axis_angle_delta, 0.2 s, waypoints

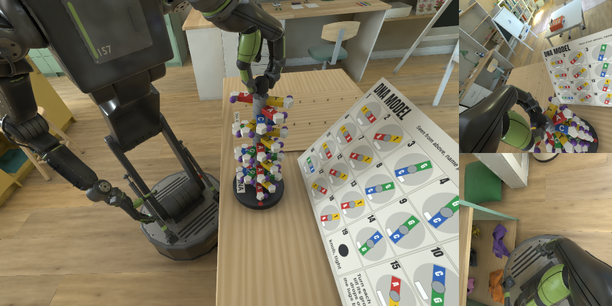R 121 -145 545, 10 87 -48, 43 -47 -77, 96, tips 15 -12 123, 21 106 124, 4 106 125, -13 107 122, -28 104 102. L 490 76 1124, 0 -1 -100, -11 -99 1, 20, tips 15 -31 124, 24 -66 125, 6 -65 125, -10 -43 56, -22 -42 51. Base. Camera 713 -195 1307, -54 45 -71, 69 71 -8

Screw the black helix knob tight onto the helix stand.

right position: 0.0 0.0 0.0; rotation: -0.99 -0.15 0.02 0.2
left position: 0.0 0.1 0.1; rotation: 0.01 -0.01 -1.00 44.9; gripper: 0.6; thumb: 0.1 -1.2 -0.3; index: -0.1 0.9 -0.2; middle: -0.1 0.7 -0.2; ring: 0.0 0.1 0.1; little: 0.1 0.1 0.0
base: 0.0 0.0 0.0
